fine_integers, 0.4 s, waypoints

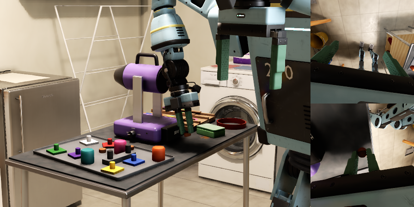R 115 -409 70, -1 28 -96, -31 91 27, 22. L 526 215 360, 0 0 -100, 0 -100 0, 110. Base. Camera 1165 781 483, -60 -78 -20, -79 61 0
11529,-40877,7029,-4851,30413,4418,2188,52591,21477,35955,31408,22,69,11000,0,0,0

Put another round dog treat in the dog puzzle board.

-61,-44972,7489,-4811,30977,4361,1503,52598,21492,35953,31412,23,73,11000,1,8,3
